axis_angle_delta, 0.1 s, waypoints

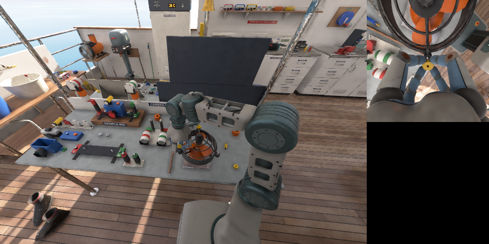R 374 255 194, 0 1 -100, -98 21 0, 22, tips 0 -20 157, 20 0 157, 0 21 157, -20 0 157. Base. Head 9 45. Camera 20 176 732, 70 11 -71, 16 -99 0

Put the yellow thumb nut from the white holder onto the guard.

position: 0.0 -0.1 -0.7; rotation: -0.07 -0.01 1.00 7.5; gripper: 0.7; thumb: 0.0 0.9 -0.4; index: -1.4 0.0 -0.7; middle: 0.0 -1.5 -0.8; ring: 1.4 0.0 -0.7
base: 0.0 0.0 0.0
head: -0.4 0.0
